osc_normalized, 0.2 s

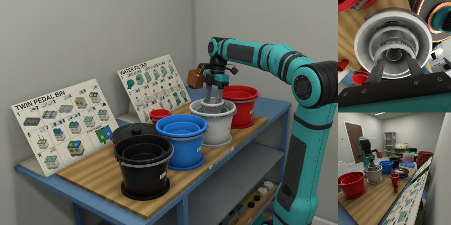R 472 -208 193, 5 17 -98, -95 32 1, 55. Camera -248 1043 722, 56 -74 -37, -80 -59 -4

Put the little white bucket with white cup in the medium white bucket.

[-0.002, -0.005, -0.107, 0.000, 0.000, 0.000, -0.08]
